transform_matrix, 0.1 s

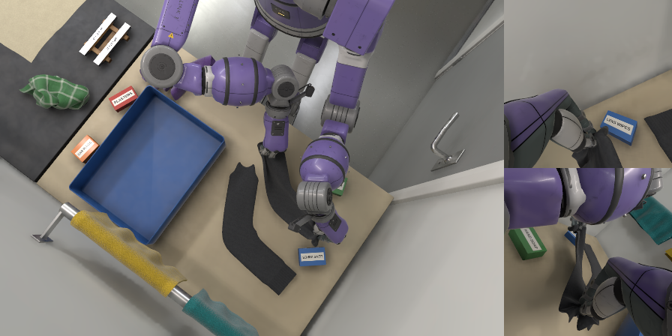R 343 138 105, 18 -12 -98, 86 50 9, 0, tips 14 39 125, 21 50 126, 5 50 126, -12 47 122. L 497 367 104, 17 -12 -98, -9 -99 11, 0, tips 15 -38 125, 21 -52 126, 4 -50 126, -12 -46 122. Base. Camera 581 199 1302, -13 -7 -99, -47 88 0
right matrix: -0.477 0.861 0.176 0.343 0.857 0.500 -0.122 0.138 -0.193 0.093 -0.977 0.105; gripper: 0.000; thumb: 0.014 0.039 0.125; index: 0.021 0.050 0.126; middle: 0.005 0.050 0.126; ring: -0.012 0.047 0.122
left matrix: 0.981 -0.093 0.172 0.497 -0.072 -0.990 -0.121 0.367 0.182 0.107 -0.978 0.104; gripper: 0.000; thumb: 0.015 -0.038 0.125; index: 0.021 -0.052 0.126; middle: 0.004 -0.050 0.126; ring: -0.012 -0.046 0.122
base: 0.000 0.000 0.000

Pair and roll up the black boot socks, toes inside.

right matrix: -0.452 0.866 0.216 0.360 0.861 0.486 -0.150 0.132 -0.235 0.118 -0.965 0.118; thumb: 0.019 0.073 0.108; index: 0.019 0.031 0.117; middle: 0.005 0.041 0.121
left matrix: 0.971 -0.110 0.214 0.517 -0.079 -0.986 -0.149 0.358 0.228 0.127 -0.965 0.117; thumb: 0.019 -0.073 0.109; index: 0.019 -0.031 0.117; middle: 0.005 -0.041 0.121; ring: -0.012 -0.047 0.122
